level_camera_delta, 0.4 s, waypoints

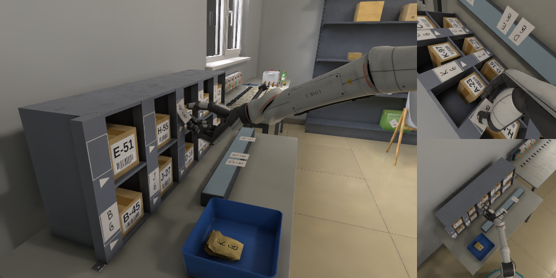R -55 229 833, -93 -21 32, -9 93 36, 32, tips 21 40 176, 34 93 178, 9 93 177, -14 57 94, -31 55 85. Base. Camera 485, 0 36 93, 100 -1 0

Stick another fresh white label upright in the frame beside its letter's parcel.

R500501501486497505499t500500500i500500500m500500500r500500500l500500500
